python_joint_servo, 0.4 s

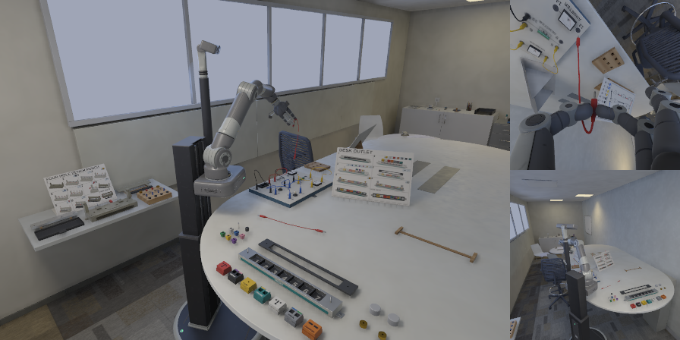R joints -60 33 31 72 -79 83 -29, 340 666 356, 59 19 -78, -28 96 2, 4, tips 0 -16 159, 30 95 176, 0 11 161, -30 95 176. Torso joints 973. Base. Camera 686 -1408 798, -27 90 -35, 96 28 -2
arm.servo_j([-1.050, 0.584, 0.532, 1.259, -1.384, 1.447, -0.501])
arm.gripper.move(0.004)
arm.move_thumb(0.000, -0.016, 0.159)
arm.move_index(0.030, 0.095, 0.176)
arm.move_middle(0.000, 0.011, 0.161)
arm.move_ring(-0.030, 0.095, 0.176)
torso.move(0.973)
base.move(0.000, 0.000, 0.000)

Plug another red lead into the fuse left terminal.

arm.servo_j([-1.079, 0.673, 0.512, 1.243, -1.426, 1.365, -0.488])
arm.gripper.move(0.000)
arm.move_thumb(0.000, 0.000, 0.148)
arm.move_middle(0.000, -0.013, 0.144)
